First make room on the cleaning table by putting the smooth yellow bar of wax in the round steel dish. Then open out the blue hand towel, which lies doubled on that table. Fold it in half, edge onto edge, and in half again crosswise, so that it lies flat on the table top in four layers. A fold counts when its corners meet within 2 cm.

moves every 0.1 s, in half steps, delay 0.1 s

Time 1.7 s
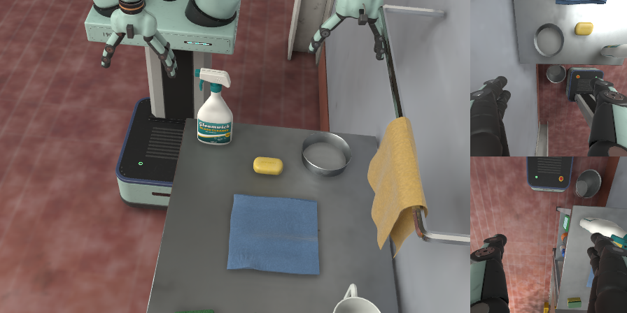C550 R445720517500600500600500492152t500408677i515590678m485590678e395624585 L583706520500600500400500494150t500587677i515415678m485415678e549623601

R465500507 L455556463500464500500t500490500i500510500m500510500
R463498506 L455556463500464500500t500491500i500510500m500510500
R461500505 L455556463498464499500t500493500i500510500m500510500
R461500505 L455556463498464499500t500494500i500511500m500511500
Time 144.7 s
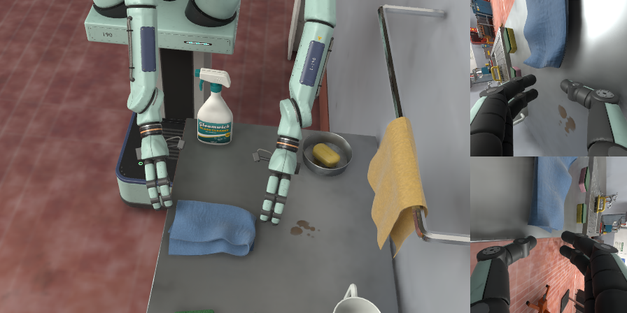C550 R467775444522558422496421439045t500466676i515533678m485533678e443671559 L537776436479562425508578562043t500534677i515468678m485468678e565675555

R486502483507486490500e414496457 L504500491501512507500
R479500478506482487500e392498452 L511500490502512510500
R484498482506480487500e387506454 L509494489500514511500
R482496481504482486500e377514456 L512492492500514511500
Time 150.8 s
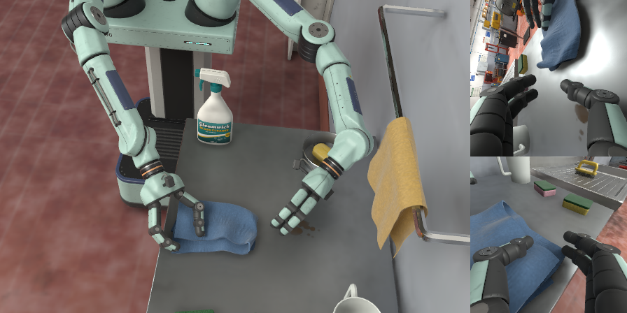C550 R483778419549550429420495441056t500459676i515537678m485538678e406709538 L544772427435551444508578562043t500534677i515468678m485468678e571721552

R494496499
R494504499t500502500
R502506501t500503500 L500500500
R502504501m500499500
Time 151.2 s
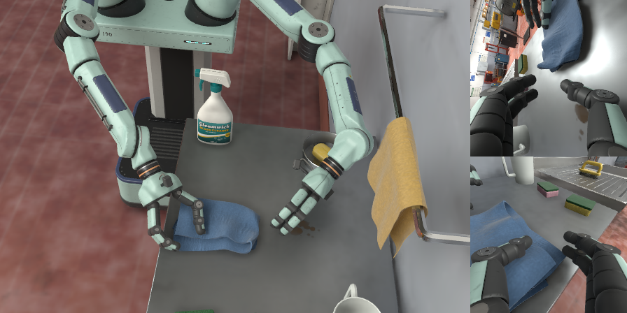C550 R483778419552550431421497439057t500458676i515537678m485538678e402714538 L544772427435551444508578562043t500534677i515468678m485468678e570721552

Rt500503500
hold
hold
hold
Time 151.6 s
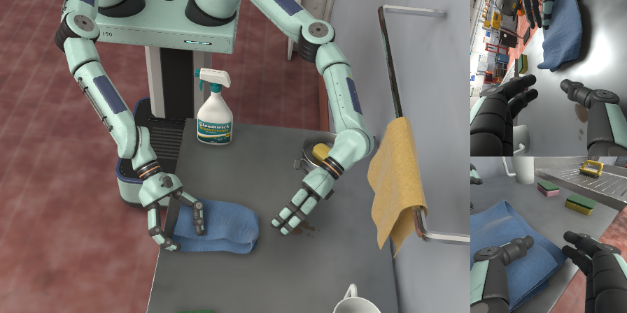C550 R483779419552550431421497439054t500461676i515537678m485537678e402714538 L544772427435551444508578562043t500534677i515468678m485468678e570721552

hold
R500502500
R500504500
hold
R498502499
R500502500
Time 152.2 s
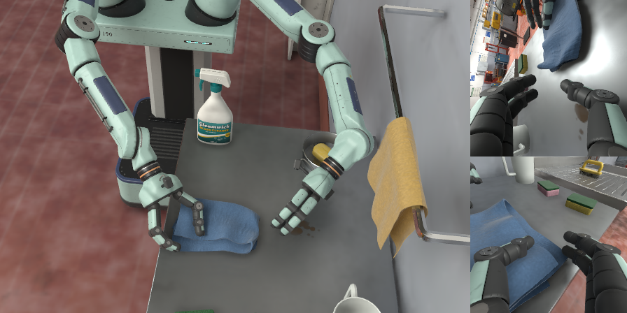C550 R483779419552550431421497439054t500461676i515537678m485537678e402715538 L544772427435551444508578562043t500534677i515468678m485468678e570721552

R500504500
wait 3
Rt500501500i500499500m500499500
R498502499t500504500i500496500m500496500
R495502496t500505500i500495500m500495500
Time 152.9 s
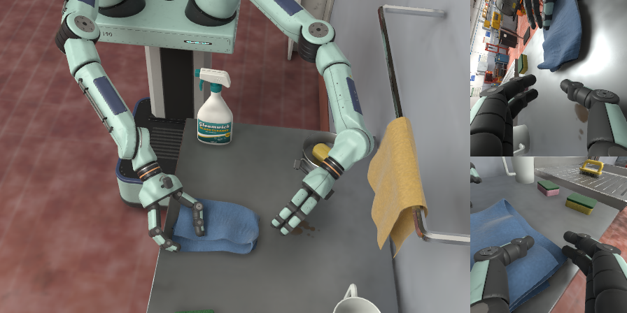C550 R483779419552550431421497439053t500461676i515537678m485537678e402715538 L544772427435551444508578562043t500534677i515468678m485468678e570721552

R493502495t500505500i500495500m500495500
R493502495t500505500i500495500m500495500
R495502496t500505500i500496500m500495500
R495502496t500508498i500494499m500494499
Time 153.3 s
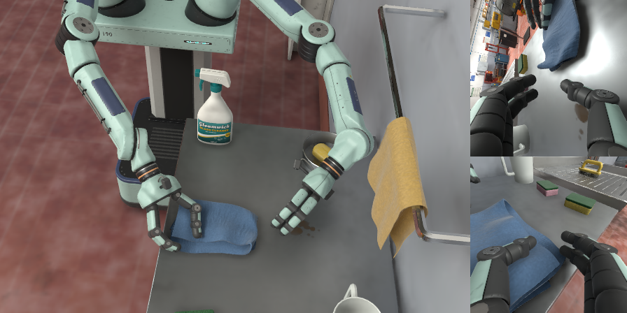C550 R482779418552550431421497438042t500467677i515531678m485531678e401717538 L544772427435551444508578562043t500534677i515468678m485468678e570721552

R494502498t500519494i500486496m500486496
R496502498t500524491i500482494m500482494
Rt500515495i500488497m500487497
Rt500503500i500496500m500495500
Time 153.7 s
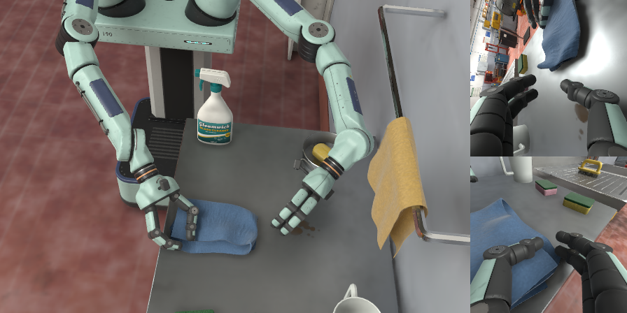C550 R481780418552550431421497439007t500487670i515516674m485517674e401718538 L544772427435551444508578562043t500534677i515468678m485468678e570721552

Rt500495505i500502503m500501503
Rt500493505i500503503m500503503
Ri500503502m500503502
Ri500501501
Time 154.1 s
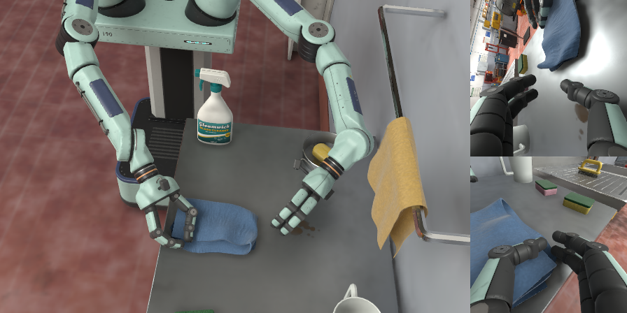C550 R481779418552550431421497439010t500484674i515517676m485516676e401718538 L544772427435551444508578562043t500534677i515468678m485468678e570721552

Rt500498501m500502501
R500492500t500498501i500501501 L495494502504494502500
R500478500t500497502m500503502 L487486505509486504500
R499464502t500498501i500501501 L479476508514478504500
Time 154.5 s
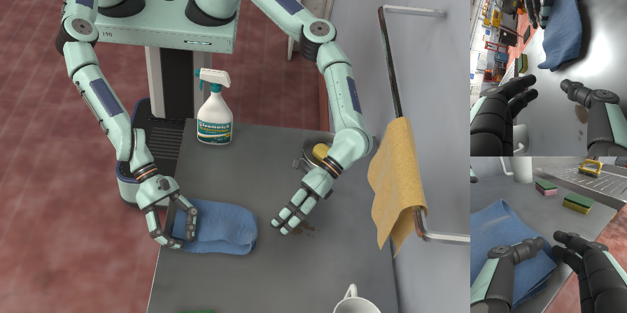C550 R481778418552550431421497439014t500481676i515518677m485517677e401716538 L543771428437552442505576564043t500534677i515468678m485468678e573719554

R497456501t500496501i500503501m500504501 L474468510517472505500
R490458502497494503500t500493500i500506500m500507500 L469466511519470506500
R485472504494490504500t500490500i500509500m500509500 L474474510515476504500
R487490505i500508500 L487488505510486502500
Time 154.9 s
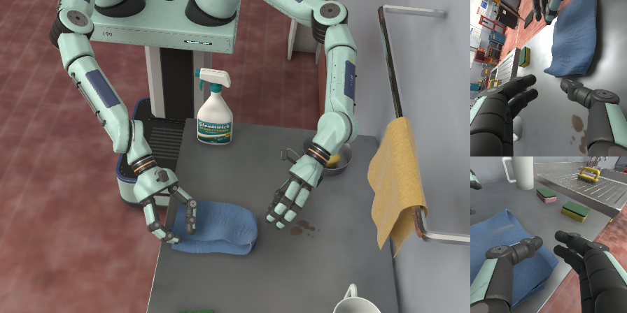C550 R479770418553549431423494436027t500474676i515523678m485524678e396711538 L538765429447557438489568572043t500534677i515468678m485468678e579706559

R497498503497498501500m500505500 L497498501504496502500
hold
hold
hold
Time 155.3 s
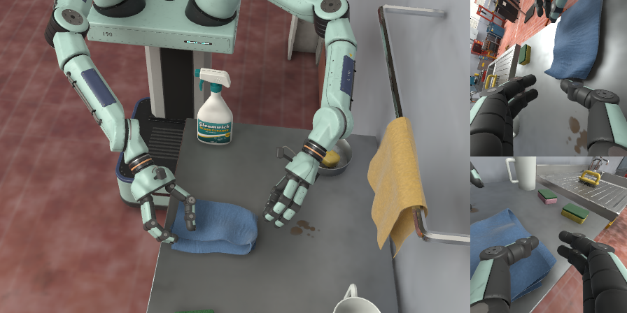C550 R479770419554549431424493435036t500470676i515528678m485529678e395710538 L538765430448558438487567573043t500534677i515468678m485468678e579705559

R492498503497494503500 L488494503506490502500
R484498506493490506500 L477488508514480504500
R474496510490486509500 L467482512517472505500
R471494512486482512500 L461482514520468504500
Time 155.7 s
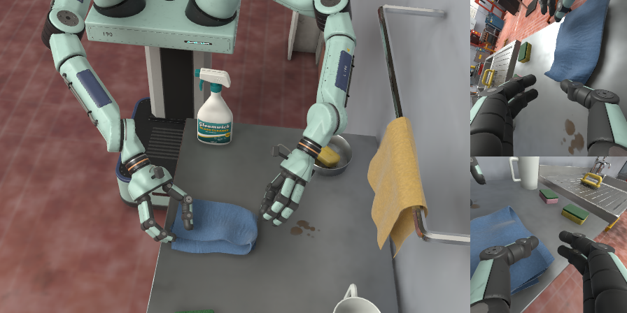C550 R476769420556548433428487431036t500470676i515529678m485529678e390711538 L533763431453561436476561576043t500534677i515468678m485468678e578695560

R469494511484480511500 L463488515522468505500
R471496512485480511500 L462488512521468507500
R467496512486480512500 L460492513521466507500
R470494513486480512500 L460494513521466507500
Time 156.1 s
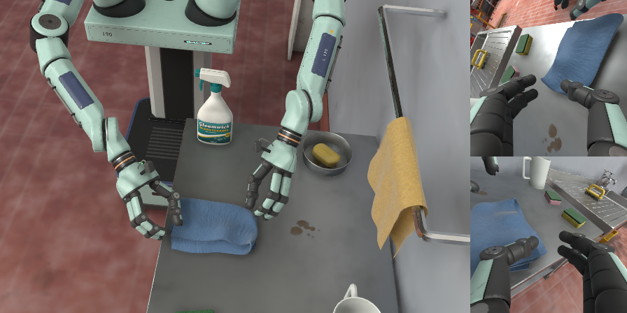C550 R470768422561546436440474424037t500470676i515529678m485529678e380717539 L526761434465569436456548576043t500534677i515468678m485468678e568675556

R469494511486480512500 L460496513522466505500
R472496510484480511500 L460500513522466505500
R471498512485480511500 L458500512522466505500
R471500512484482511500 L458500512522466505500
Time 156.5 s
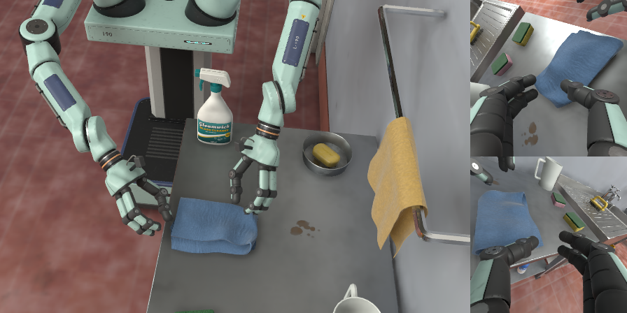C550 R464768424566545440454461420037t500470676i515529678m485529678e373723541 L518761436477577440436534569043t500534677i515468678m485468678e549661552

R472502510486482512500 L458500512522468505500
R474508510486480512500 L459500515522468505500
R475510509486480512500 L460502513521466507500
R475510509486480512500 L458502512521466507500
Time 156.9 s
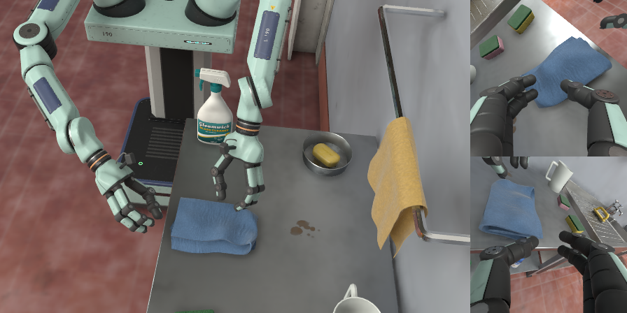C550 R459769427570545445469450420037t500470676i515529678m485529678e368728543 L510761439486584448420521556043t500534677i515468678m485468678e531654549

R473512508486480512500 L458502512522468505500
R475516509484480511500 L458502510522468505500
R476516509484482511500 L458502512522466505500
R476516509486482512500 L460504513522466505500
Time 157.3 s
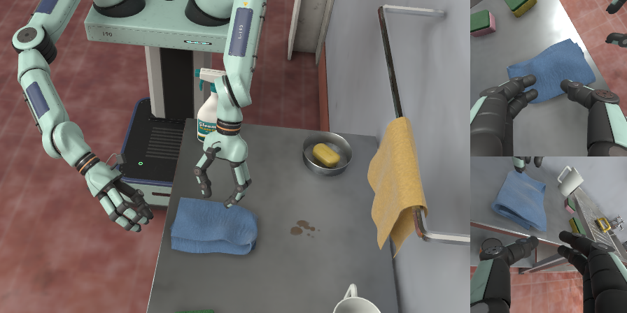C550 R453772429574545450484439422037t500470676i515529678m485529678e367732545 L501762442493591459408510538043t500534677i515468678m485468678e517654546

R475518509486482513500 L460502513520468504500
R475518507486480512500 L460502511519468506500e458518486
R480516507489482510500 L463502510519470506500
R485510504490486509500 L470502509517474505500
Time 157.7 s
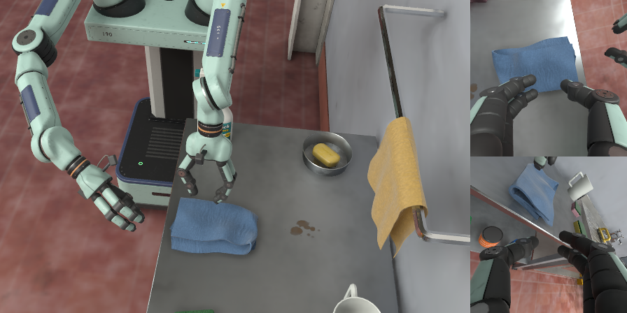C550 R448775430576547455499431427037t500470676i515529678m485529678e367733545 L493763445497596471401502516043t500534677i515468678m485468678e508657543

R494504504 L480502507512484503500
R497502503 L492500503
hold
hold
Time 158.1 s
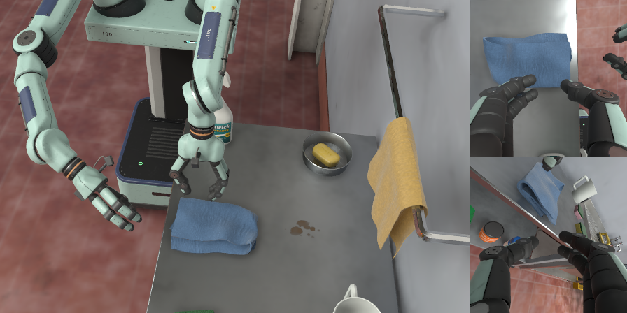C550 R447776431577547456503429429037t500470676i515529678m485529678e367734545 L491763446498597476400500509043t500534677i515468678m485468678e505659542

hold
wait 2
L503500499
hold
L502500501
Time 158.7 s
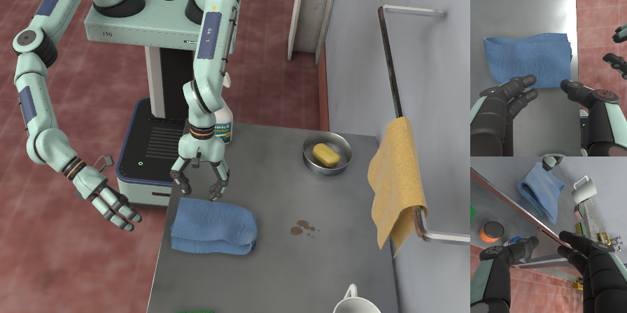C550 R447776431577547456503430429037t500470676i515529678m485529678e367734545 L491763446498597476400500509043t500534677i515468678m485468678e505659542

hold
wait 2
L491526496501498494500
L484548491501498487500
L483556488500498489500
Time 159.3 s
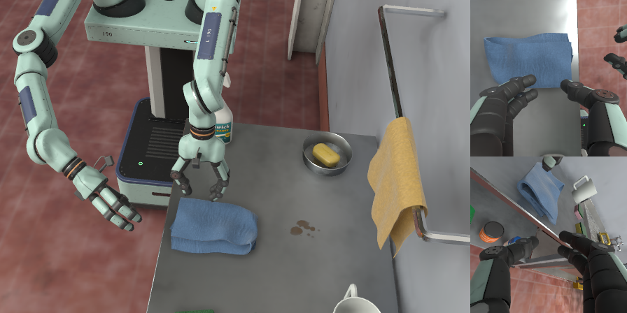C550 R447776431577547456503430429037t500470676i515529678m485529678e367734545 L490766445501597477400503508043t500534677i515468678m485468678e501662540

L492544488
L498528484
L500516480
L497508477
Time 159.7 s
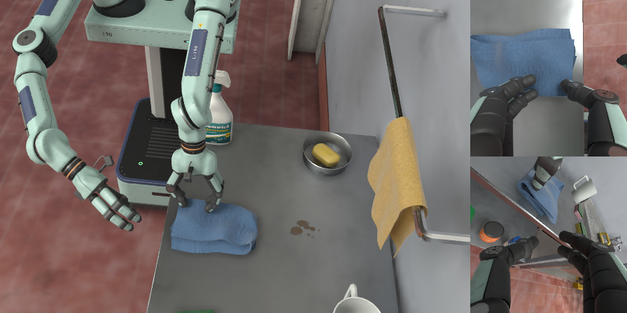C550 R447776431577547456503430429037t500470676i515529678m485529678e367734545 L488774442504597477400506508043t500534677i515468678m485468678e498669537

L497504477
L496500474
L496494474
L496476479498500499500
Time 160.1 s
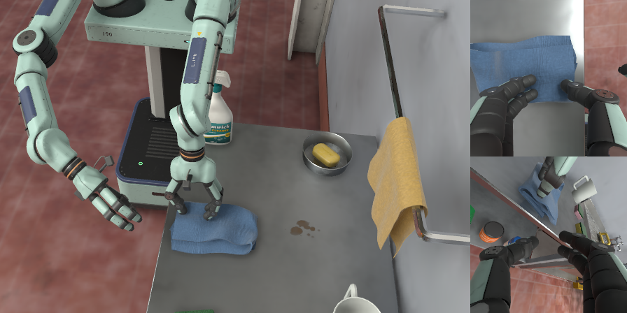C550 R447776431577547456503430429037t500470676i515529678m485529678e367734545 L488775437504597477400506508043t500534677i515468678m485468678e497676535

L498458480494500498500
L493458466482498497500
L488472451469498496500
L486484446467498495500
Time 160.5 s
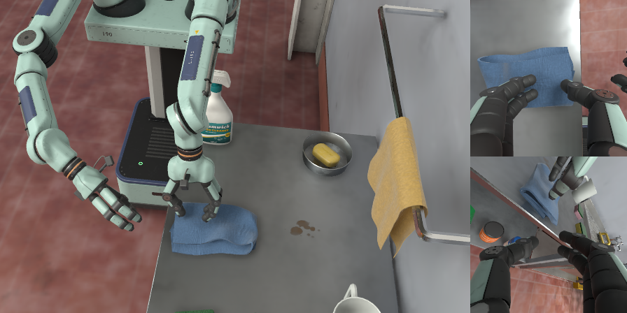C550 R447776431577547456503430429037t500470676i515529678m485529678e367734545 L487768431506595469401508506043t500534677i515468678m485468678e495674536

L489488454471498496500
L494492473482498497500
hold
hold
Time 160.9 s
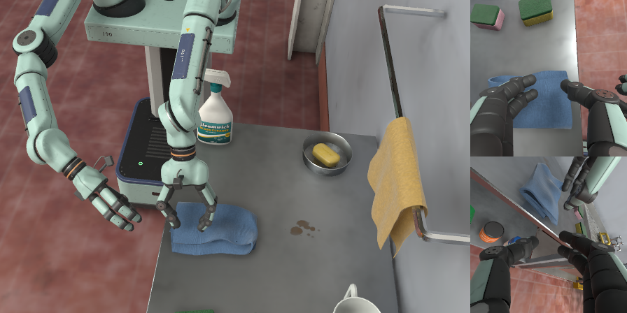C550 R447776431577547456503430429037t500470676i515529678m485529678e367734545 L485766423509588454401512503043t500534677i515468678m485468678e492673537

L500500500
hold
L502508494501504503500t500503500i500497500m500496500
L506524487500510504500t500507500i500493500m500493500
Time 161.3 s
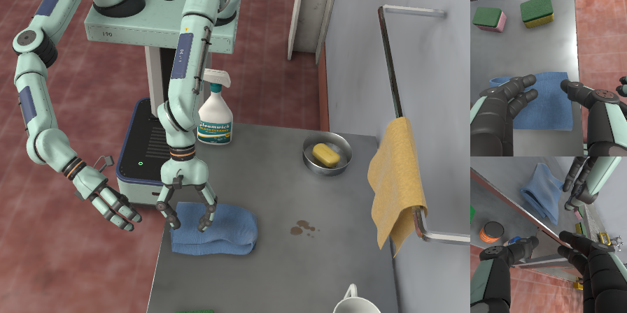C550 R447776431577547456503430429037t500470676i515529678m485529678e367734545 L485766422508588454401512504044t500534677i515467678m485467678e492673536

L512536481500514504500t500508500i500492500m500492500
L512542481501514503500
L509538484501512503500
L504532491
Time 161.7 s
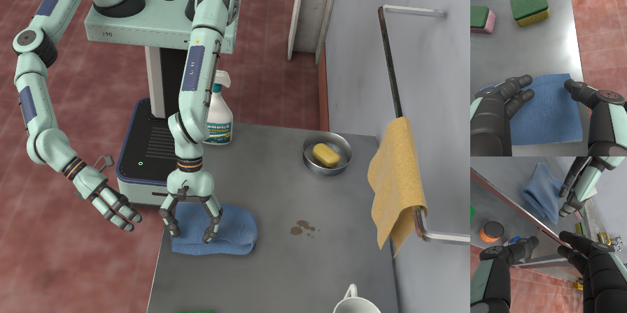C550 R447776431577547456503430429037t500470676i515529678m485529678e367734545 L487774419502589454401510514059t500542677i515460678m485460678e498682533

L502528496
L500526500
L499522502
L500512500
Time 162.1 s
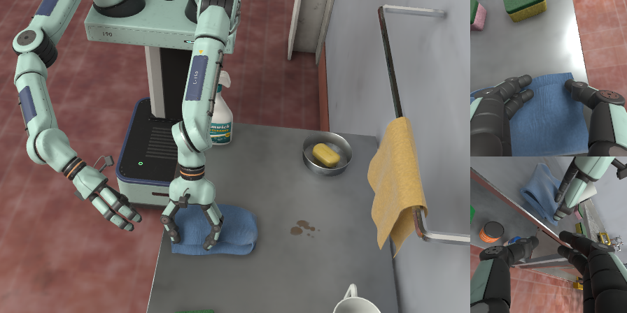C550 R447776431577547456503430429037t500470676i515529678m485529678e367734545 L487779418502589454401509514060t500542677i515460678m485459678e498685532

hold
Lm500500501
hold
hold
L500508500
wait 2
L500510500
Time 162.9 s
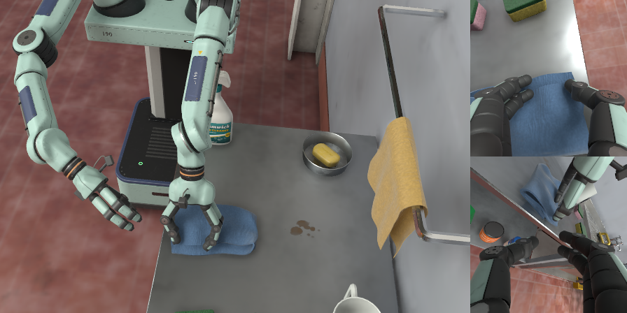C550 R447776431577547456503430429037t500470676i515529678m485529678e367734545 L487779418502589454402510514060t500542676i515460678m485459678e498685532

hold
Lm500501501
Lt500501499
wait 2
L500510500500500500500t500497500i500503500m500504500
L503510499498498495500t500496501i500505500m500505500
L503512499499496493500m500505500
L503510499501496494500t500496501i500505500m500505500
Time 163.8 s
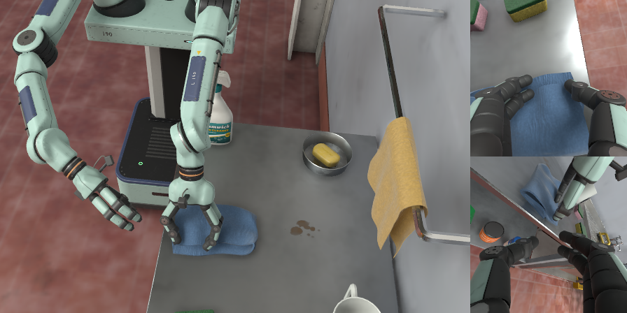C550 R447776431577547456503430429037t500470676i515529678m485529678e367734545 L487779418505588453402512513055t500540676i515462678m485462678e495685532

L505510498500498496500t500496500i500505500m500505500
L507510499500498496500t500495500i500505500m500505500
L509510499501496494500t500495500i500505500m500505500
L507510499499496493500t500495500i500505500m500505500
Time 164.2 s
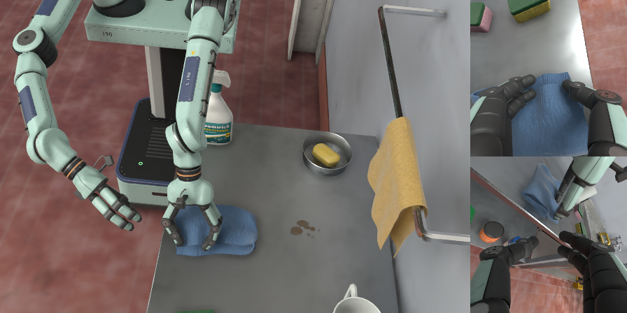C550 R447776431577547456503430429037t500470676i515529678m485529678e367734545 L488779417508588452402516511046t500535676i515468678m485465678e493686532

L507510499499496493500t500496500i500505500m500505500
L508510501499496493500t500496500i500505500m500505500
L506510501501496494500t500496500i500505500m500505500
L506510501501498494500t500496500i500505500m500505500
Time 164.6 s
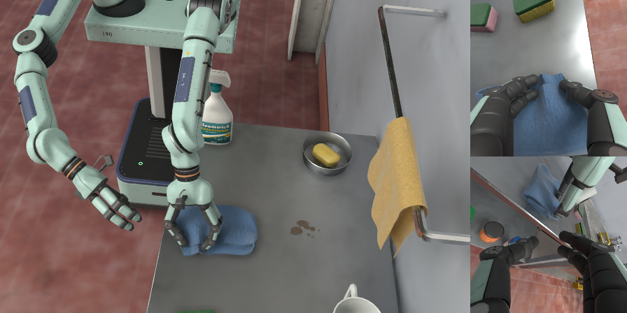C550 R447776431577547456503430429037t500470676i515529678m485529678e367734545 L489779417513587452402520509035t500530676i515474678m485470678e491687533

L508508501t500496501i500505500m500505500
Lt500497501i500505500m500505500
L506508501t500496501i500505500m500505500
Lt500495500i500505500m500506500
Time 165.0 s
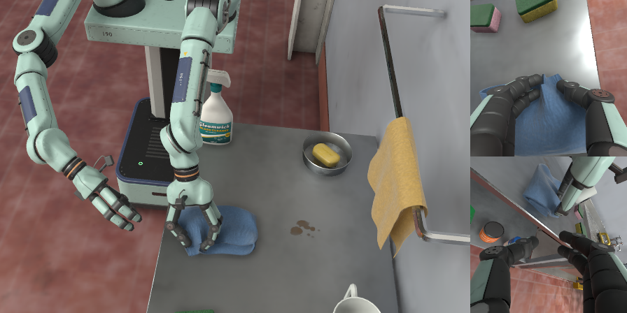C550 R447776431577547456503430429037t500470676i515529678m485529678e367734545 L490779417515586452403521508026t500525677i515479678m485474678e491687533

Lt500495500i500505500m500506500
Lt500495500i500505500m500506500
Lt500495500i500505500m500507499
Lt500494500i500506500m500507499
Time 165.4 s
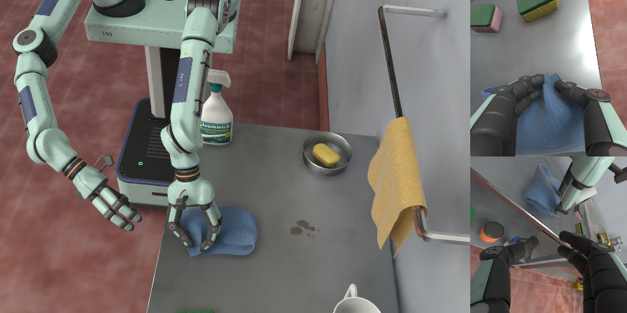C550 R447776431577547456503430429037t500470676i515529678m485529678e367734545 L491779417515586452403522508018t500521677i515484678m485477679e491687533

Lt500494499i500506499m500502499
L499510502t500494499i500506499
Lt500494499i500507499
Lt500499500
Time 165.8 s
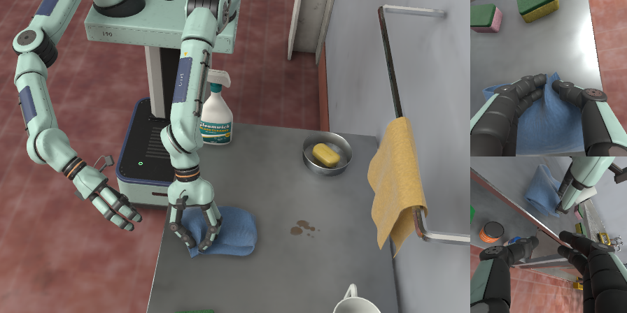C550 R447776431577547456503430429037t500470676i515529678m485529678e367734545 L490779417515586452403522508012t500517677i515488679m485477678e491687533

Li500506500m500501500
Li500507499
Li500507499
Lt500496498i500504498m500503499
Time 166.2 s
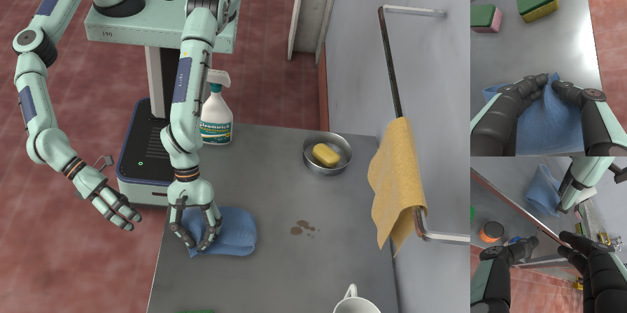C550 R447776431577547456503430429037t500470676i515529678m485529678e367734545 L490779417515586452403522508010t500517677i515491679m485477678e490687533

L501508503t500491497i500506497m500506498
Lt500488495i500509495m500509497
Lt500488496m500509498
Lt500490496m500509498
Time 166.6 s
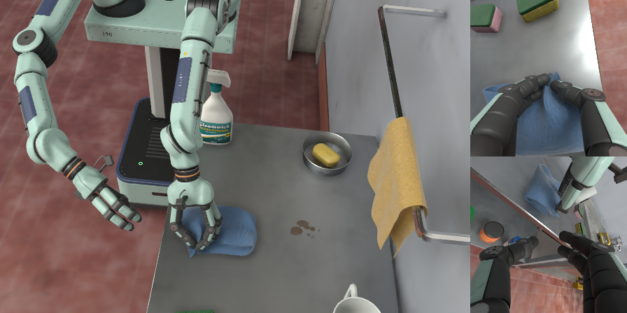C550 R447776431577547456503430429037t500470676i515529678m485529678e367734545 L491779417515586452403522508004t500513676i515494678m485479677e491687533

hold
hold
L500482504
L500464511
L497452523
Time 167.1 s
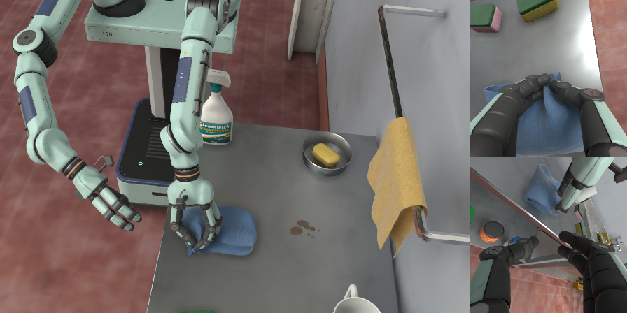C550 R447776431577547457503430429037t500470676i515529678m485529678e367734545 L491777417515586452403522508001t500511675i515496677m485481678e491683534

L496452535
L495454541t500493497i500503499
L496460540
L496476524t500493497i500503499
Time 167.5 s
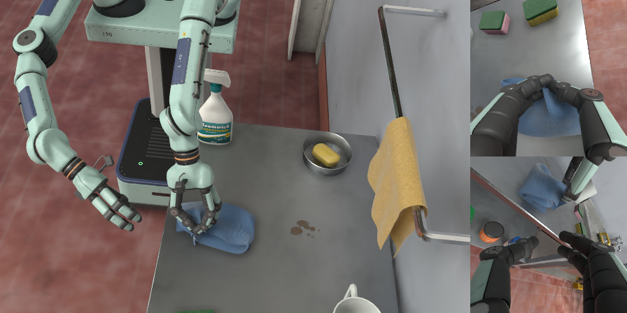C550 R447776431577547457503430429037t500470676i515529678m485529678e367734545 L490768425515586452403522508000t500510675i515499675m485480678e489669539

L500490511
Lm500508498
Li500503499
Lt500493497
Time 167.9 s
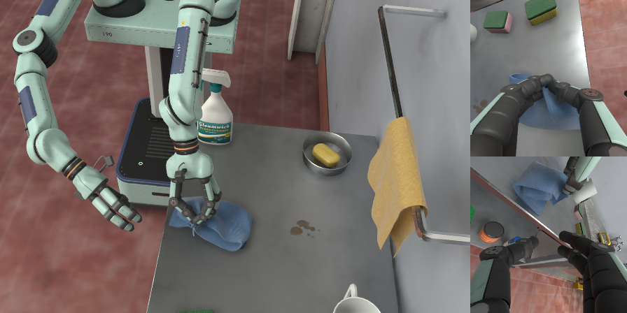C550 R447776431577547457503430429037t500470676i515529678m485529678e367734545 L490765427515586452403522508000t500510675i515499676m485481678e489667540

hold
Lm500508497
R499500506497500497500 L500496511t500492497i500503499
R496498514494500489500 L500490530
R493496521490500483500 L500486546
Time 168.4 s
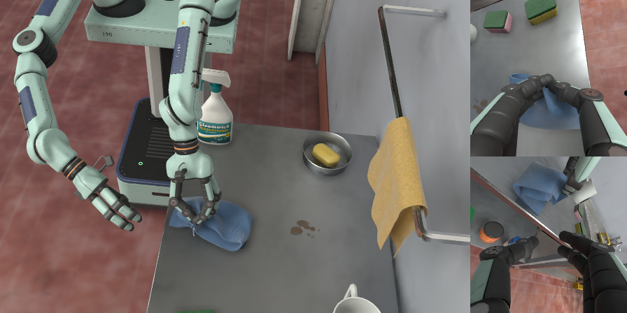C550 R447776431578545456502429430037t500470676i515529678m485529678e364736546 L490765428515586452403522508000t500510675i515499676m485481678e489664541

R492492525488500477500 L501484553i500504499
R493492525486500477500 L501486553
R492494523487500479500 L502486551
R496496515491500485500 L501490538m500509497
